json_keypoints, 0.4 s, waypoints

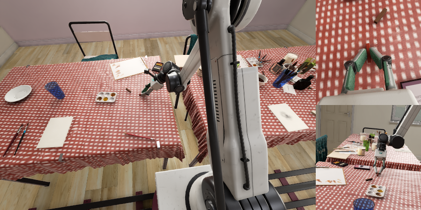R 640 209 19, 6 68 -73, 100 -8 0, 9. Camera 53 190 670, 59 -8 -80, -13 -99 0
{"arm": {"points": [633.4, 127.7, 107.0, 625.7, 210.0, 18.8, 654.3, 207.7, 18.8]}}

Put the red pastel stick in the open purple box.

{"arm": {"points": [677.4, 106.2, 148.8, 677.1, 185.4, 57.8, 702.1, 181.5, 57.8]}}
